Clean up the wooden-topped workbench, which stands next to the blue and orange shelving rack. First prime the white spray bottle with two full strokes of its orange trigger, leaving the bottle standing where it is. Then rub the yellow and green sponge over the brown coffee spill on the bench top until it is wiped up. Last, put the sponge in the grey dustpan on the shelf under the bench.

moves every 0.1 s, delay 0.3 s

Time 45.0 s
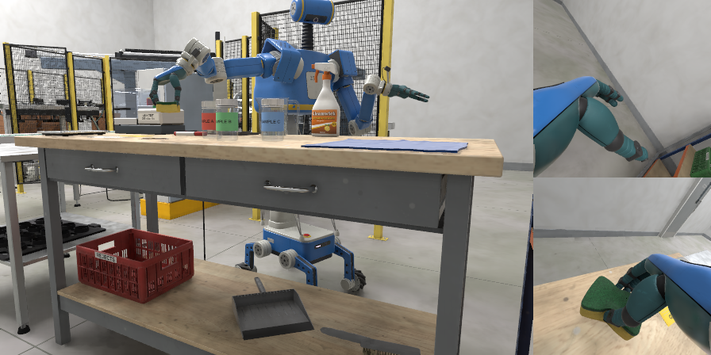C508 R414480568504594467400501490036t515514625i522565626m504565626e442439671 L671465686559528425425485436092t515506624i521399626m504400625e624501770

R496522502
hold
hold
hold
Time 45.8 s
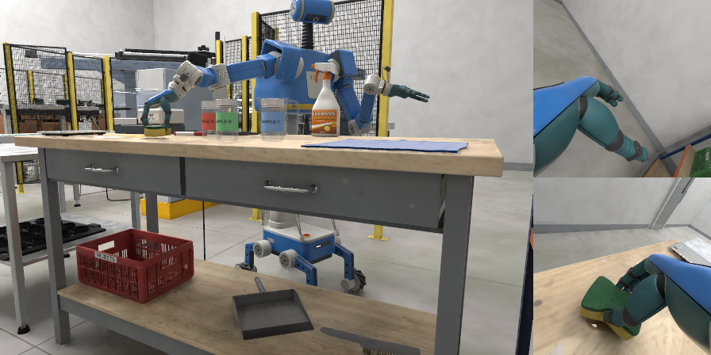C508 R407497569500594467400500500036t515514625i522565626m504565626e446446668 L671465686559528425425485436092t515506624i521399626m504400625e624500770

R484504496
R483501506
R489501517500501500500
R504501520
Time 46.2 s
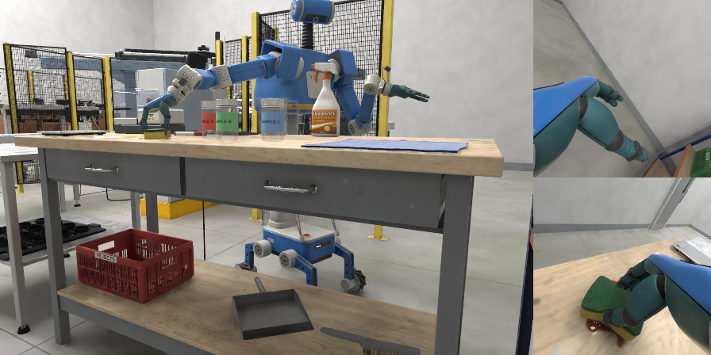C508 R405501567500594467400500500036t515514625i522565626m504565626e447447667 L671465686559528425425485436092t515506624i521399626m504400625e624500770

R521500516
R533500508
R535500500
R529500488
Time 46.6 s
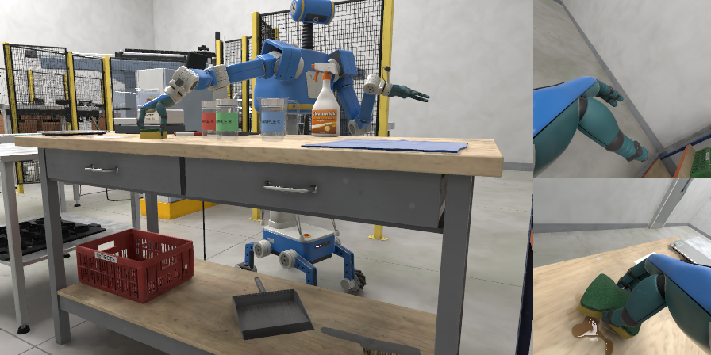C508 R405501572500594466400500501036t517514625i522565626m505565626e444446671 L671465686559528425425485436092t515506624i521399626m504400625e624500770

R519500479
R500500478
R483500482e515496477
R470500490e512494481
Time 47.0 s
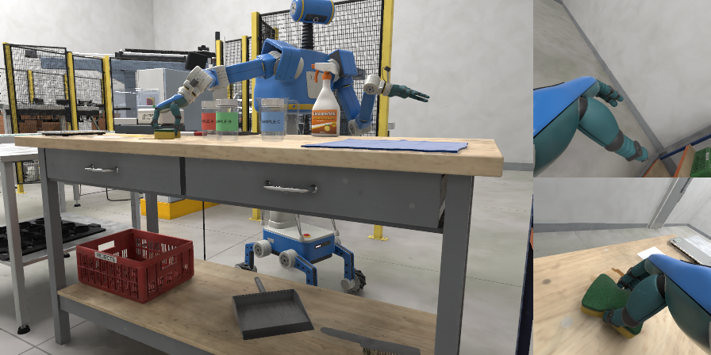C508 R415501569500594466400500501036t515514625i522566626m504565626e446447668 L671465687559528425425485436092t515506624i521399626m504400625e624500770

R464499496e511496485
R464499503
R466500509
R476500518
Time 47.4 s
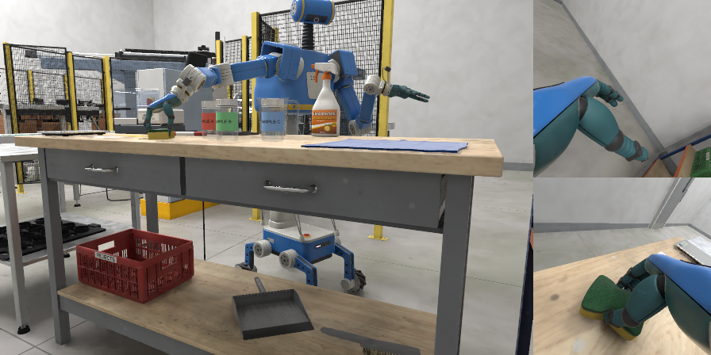C508 R408501563501594467400501500036t515514625i522565626m504565626e450445662 L671465686559529425425485436092t515506624i521399626m504400625e624501770

R489499526
R508499526
R522499521e481497528
R533500512
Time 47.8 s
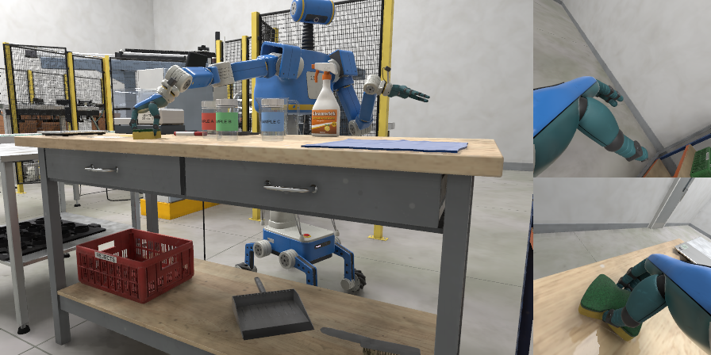C508 R397502567501594467400501500036t516513625i522565626m505564626e451444661 L671465686559529425425485436092t515506624i521399626m504400625e624501770

R537500505
R538499497
R534500492
R523500483
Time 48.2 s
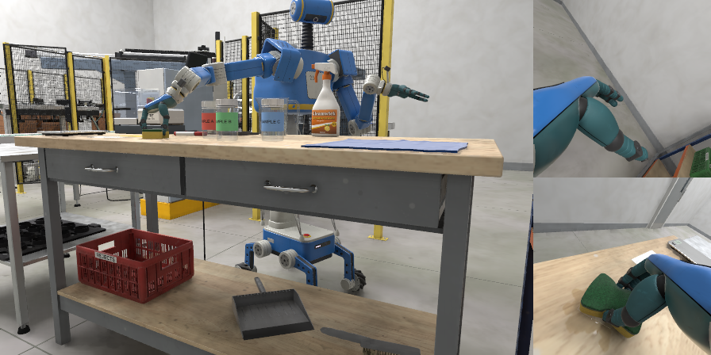C508 R407501573500594466400500501036t516514625i522566626m504565626e442442672 L671465686559528425425485436092t515506624i521399626m504400625e624501770

R509500476
R492499477
R477499484
R468499493
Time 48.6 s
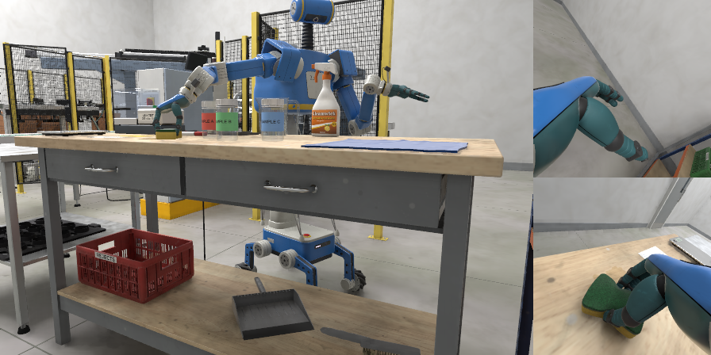C508 R416501569500594467400500501036t515514625i522566626m504565626e444442669 L671465687559528425425485436092t515506624i521399626m504400625e624501770

R467497500
R482486509e494494505
R501474517e481487521
R519467525
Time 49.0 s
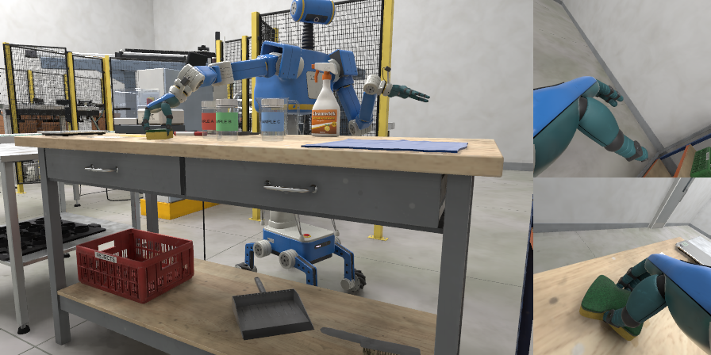C508 R406501563501594467400501500036t516514625i522565626m504565626e451443660 L671465686559529425425485436092t515506624i521399626m504400625e624501770

R528468532
R535475537
R537480538e481498537
R537484538e485506535
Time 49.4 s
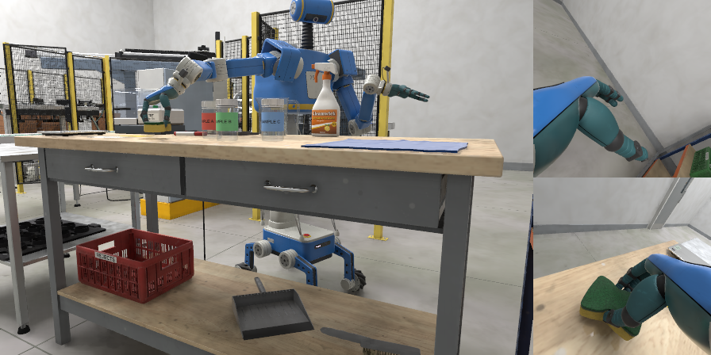C508 R408493569500594467400500501036t516514625i522565626m504565626e445439667 L671465686559528425425485436092t515506624i521399626m504400625e624500770

R536487537e488505531 L500499501
R536489538e491502526
R537490539
R537491539
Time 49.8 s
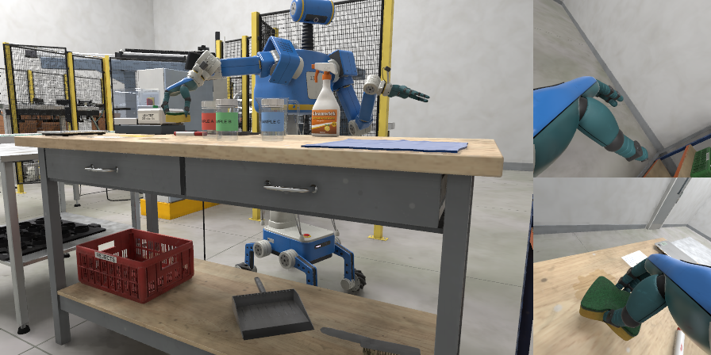C508 R423485586500594466400500500036t516514625i522565626m504565626e435436685 L671465686559528425425485436092t515506624i521399626m504400625e624501770

R536493538
R524495525
hold
hold
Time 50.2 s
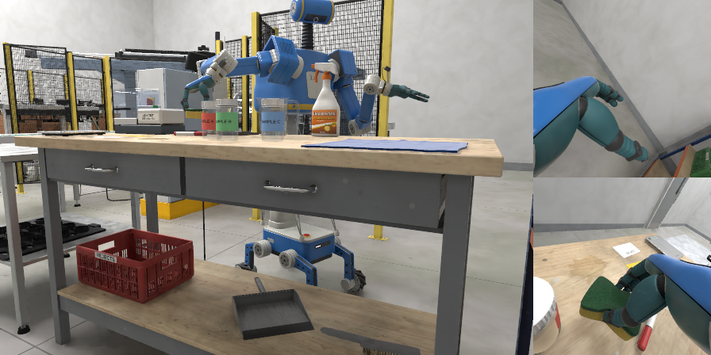C508 R436482599500594466400500500036t516514625i522565626m504565626e433436693 L671465686559528425425485436092t515506624i521399626m504400625e624501770

R500499501
hold
hold
B500502500
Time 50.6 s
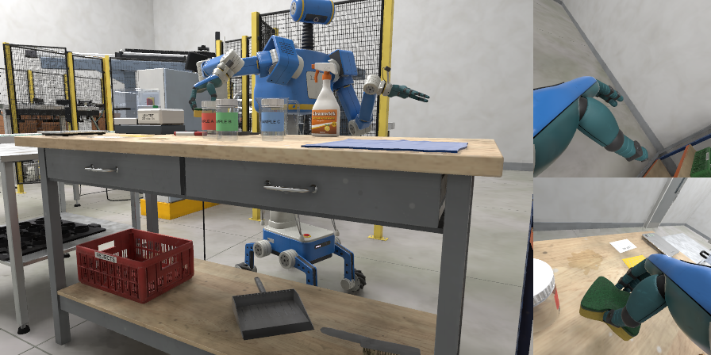C508 R440482603500594467400500501036t516514625i522565626m504565626e432436696 L671465686559528425425485436092t515506624i521399626m504400625e624501770

B502508497
B504516492
B505525488
B507533484
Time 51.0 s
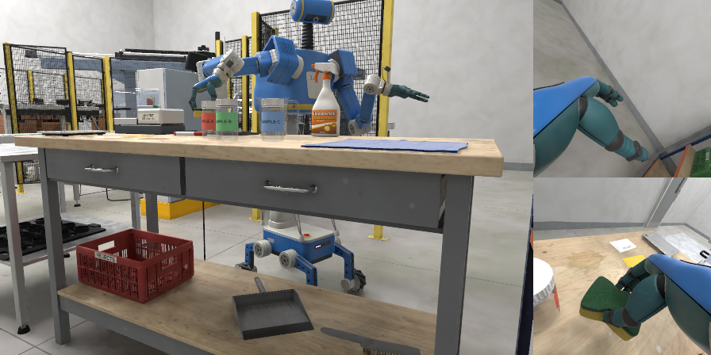C508 R440482603500594467400501501036t516514625i522565626m504565626e432436696 L671465686559528425425485436092t515506624i521399626m504400625e624501770

B509541480
B511548477
B512554474
B514560471
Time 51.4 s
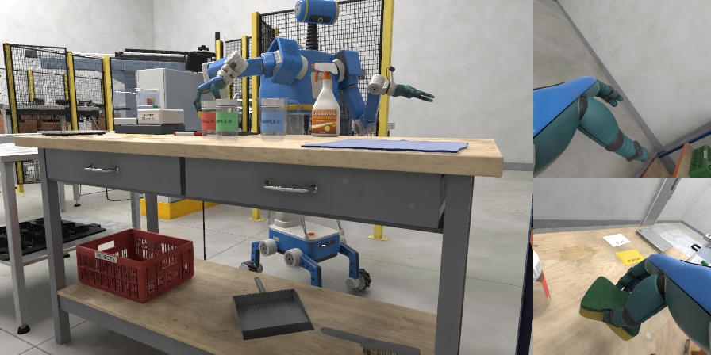C508 R443482613499594467400501505036t516514625i522565626m504565626e438436704 L678464687556528422423486438092t515506624i521399626m504400625e633501773

B515565469
B517569467
B517570466
B518573465
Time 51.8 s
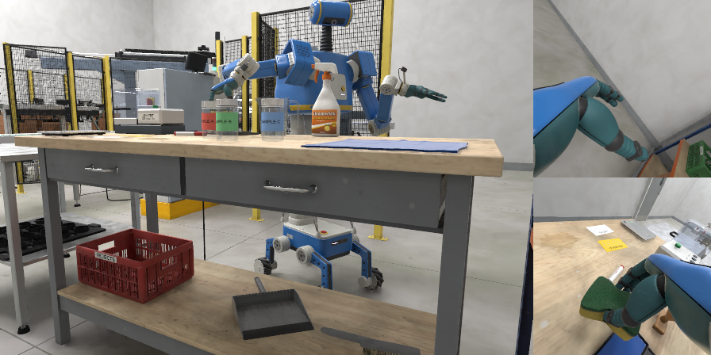C508 R455482635496594467401501513036t516514625i522565626m504565626e459436728 L695465688549528418417485446092t515506624i521399626m504400625e659501778

B517573464
B518573464
B517571465
R500499500 B516569467
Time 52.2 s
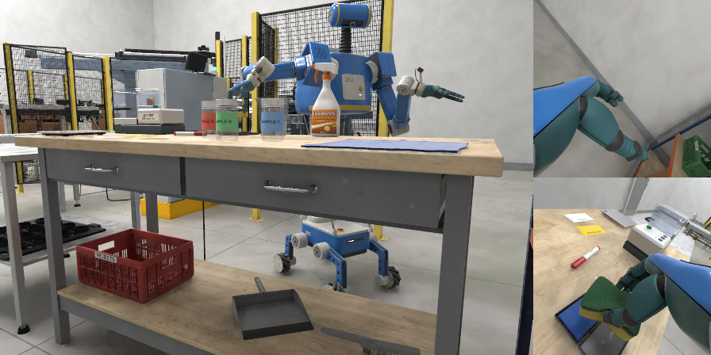C508 R468482655493594467402500522036t516514625i522565626m504565626e476436745 L712465688542528414413485453092t515506624i521399626m504400625e679501780

B515565469
B514559471
B513555473
B511548477
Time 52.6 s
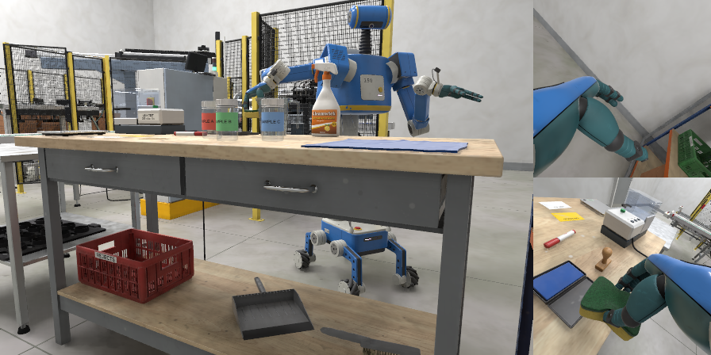C508 R484482677490594468405500531036t516514625i522565626m504565626e502436766 L730465686533528410409485462092t515506624i521399626m504400625e707501780

B509541481
B507532484
B505524488
B504516492
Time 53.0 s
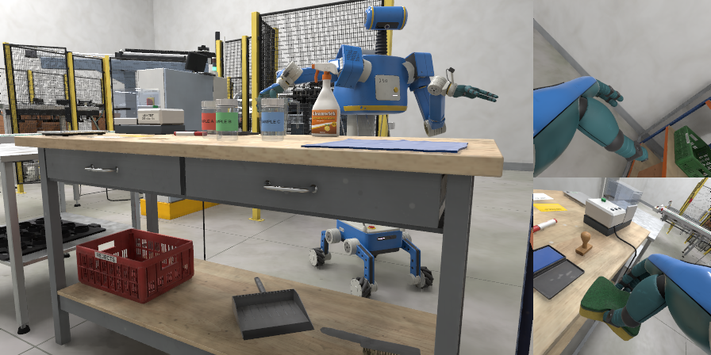C508 R498482692488594469407500538036t516514625i522565626m504565626e523436780 L744465683527529408406485468092t515506624i521399626m504400625e729501778

B502508497
hold
hold
hold
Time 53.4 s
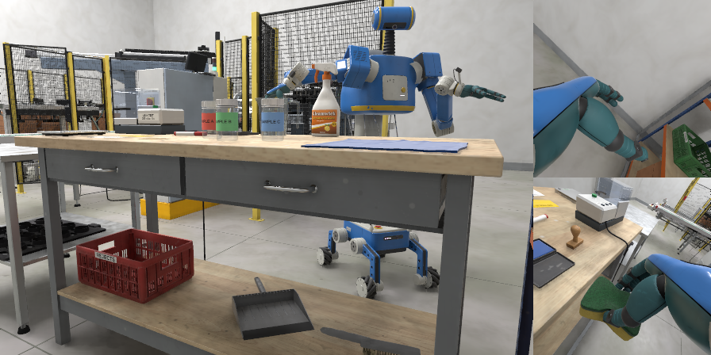C508 R504481698486594469409500541036t516514625i522565626m504565626e533436786 L749465681524528407405485471092t515506624i521399626m504400625e739501776

hold
hold
hold
R502498502 L502500502
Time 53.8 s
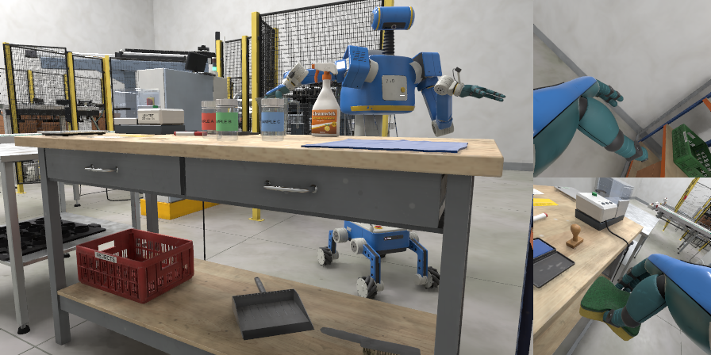C508 R503482698487594469409501541036t516514625i522565626m504565626e534436786 L748465681524528407405485471092t515506624i521399626m504400625e739501776

R501502502e500504500 L501502502e500504500
R500507501e500508500 L500507501e500508499
R500511501e500514499 L500512501e500513499
R501515501e500518500 L501516501e500518499
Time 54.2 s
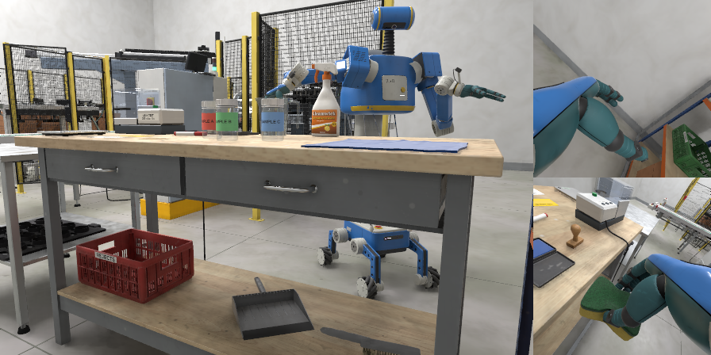C508 R504482698487594469409500541036t516514625i522565626m504565626e534437786 L749465681524528407405485471092t515506624i521399626m504400625e739501777

R501520501e500522500 L501520501e499522500
R501524501e500523500 L501524501e499524501
R500527501e500524500 L501528501e499524504
R500525502e500524500 L501526502e500524503
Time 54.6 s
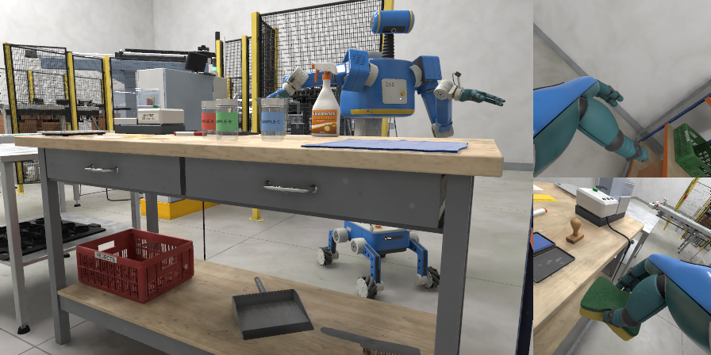C508 R504488698487594469409500541036t516514625i522565626m504565626e534441786 L749471681524528407405485471092t515506624i521399626m504400625e739505777

R501521501e500523500 L501522502e500523500
R501519501e500523500 L500520501e500523498
R501521501e500523500 L501522501e499523499
R500521501e500523500 L501522501e499523500
